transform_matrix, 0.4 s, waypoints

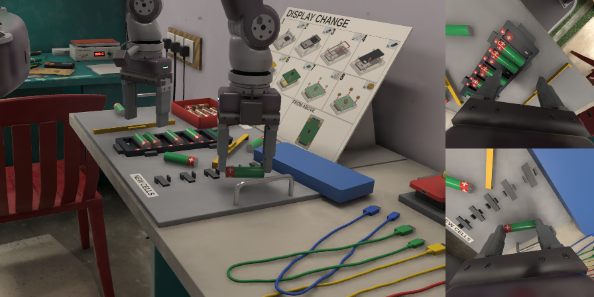R 466 -211 54, -1 -1 -100, 95 -31 -1, 64. L 373 70 61, 0 0 -100, -56 83 0, 74. Base. Camera 114 -939 363, 37 87 -33, 92 -38 4
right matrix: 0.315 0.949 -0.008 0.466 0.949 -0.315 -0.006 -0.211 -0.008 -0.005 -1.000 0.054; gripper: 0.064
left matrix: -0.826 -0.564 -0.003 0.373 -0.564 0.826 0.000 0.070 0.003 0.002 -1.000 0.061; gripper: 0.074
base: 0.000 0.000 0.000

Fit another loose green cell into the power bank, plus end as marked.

right matrix: -0.357 0.934 -0.008 0.458 0.932 0.356 -0.060 -0.126 -0.053 -0.029 -0.998 0.063; gripper: 0.051
left matrix: -0.137 -0.991 -0.003 0.368 -0.991 0.137 -0.004 0.140 0.004 0.003 -1.000 0.064
